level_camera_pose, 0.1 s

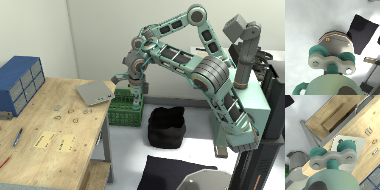R -85 761 1273, -32 90 -29, -42 -41 -81, 40. L -22 665 899, 0 100 0, 11 0 99, 40. Camera 1045, 0 57 82, 100 0 0
R479690568468590471458459419040 L494666475500600500511500599040

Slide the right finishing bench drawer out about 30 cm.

R479699564454581465452444433040
